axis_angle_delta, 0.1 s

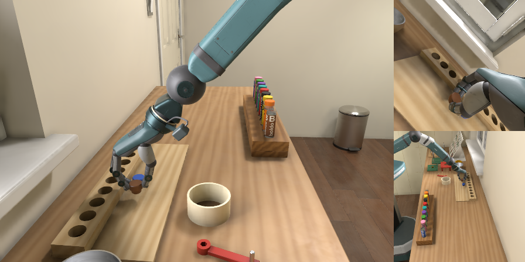R 642 352 51, 0 0 -100, 87 50 0, 22, tips 15 28 124, 24 65 125, 7 65 125. Base. Camera 257 750 394, 46 -80 -39, -87 -50 -1

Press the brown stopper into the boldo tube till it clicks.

position: -0.7 -1.3 2.9; rotation: -0.06 0.04 -1.00 0.8; gripper: 0.7; thumb: 0.1 1.3 -0.4; index: -0.1 -0.7 -0.2; middle: 0.0 -0.8 -0.3
base: 0.0 0.0 0.0
